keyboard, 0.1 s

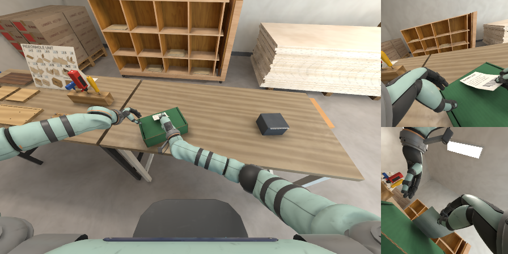R -144 476 433, -38 50 78, -22 -87 45, 0, tips 13 37 103, 17 44 104, 4 44 106. L -260 482 436, 51 85 17, 31 0 -95, 36, tips 13 -15 105, 17 -63 105, 3 -64 106. Base. Head 0 49. Camera 610, 0 78 62, 100 0 0

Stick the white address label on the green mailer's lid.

R> d1 f5 s3 L> d11 f3 w6
